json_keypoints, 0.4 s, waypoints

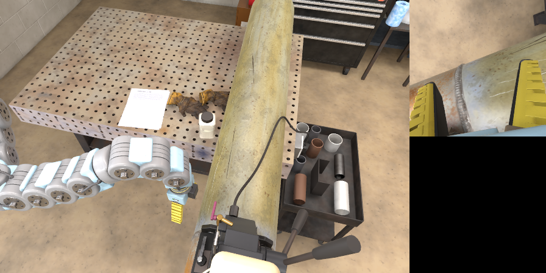R 745 -19 279, 4 3 -100, 10 99 3, 92. Camera 899 -376 1129, -15 59 -79, 97 25 0
{"arm": {"points": [740.0, -22.0, 398.5, 739.8, -74.2, 276.9, 750.5, 37.1, 280.5]}}

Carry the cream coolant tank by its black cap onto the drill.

{"arm": {"points": [739.3, 113.2, 401.6, 735.0, 85.7, 272.2, 757.9, 192.4, 297.1]}}
